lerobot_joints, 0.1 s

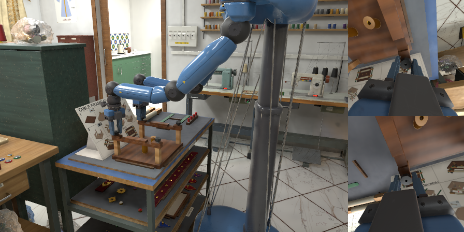R joints -11 25 78 0 -103 -147, 578 -121 941, 0 0 -100, 37 93 0, 34. L joints -9 38 57 0 -95 147, 643 131 941, 0 0 -100, 66 75 0, 32. Torso joints 777. Base. Camera 154 1357 1436, 14 -94 -30, -99 -15 0
{"right_j1.pos": -10.8, "right_j2.pos": 25.4, "right_j3.pos": 77.6, "right_j4.pos": -0.2, "right_j5.pos": -103.1, "right_j6.pos": -147.4, "right_grip.pos": 36, "left_j1.pos": -8.6, "left_j2.pos": 37.5, "left_j3.pos": 57.2, "left_j4.pos": -0.1, "left_j5.pos": -94.9, "left_j6.pos": 147.1, "left_grip.pos": 34, "t1.pos": 776.6, "forward.pos": 0.0, "left.pos": 0.0, "turn_left.pos": 0.0}

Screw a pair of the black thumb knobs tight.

{"right_j1.pos": -10.8, "right_j2.pos": 25.4, "right_j3.pos": 77.5, "right_j4.pos": -0.2, "right_j5.pos": -103.0, "right_j6.pos": -147.4, "right_grip.pos": 0, "left_j1.pos": -8.7, "left_j2.pos": 37.4, "left_j3.pos": 57.4, "left_j4.pos": -0.1, "left_j5.pos": -94.9, "left_j6.pos": 147.1, "left_grip.pos": 0, "t1.pos": 776.5, "forward.pos": 0.0, "left.pos": 0.1, "turn_left.pos": 0.0}
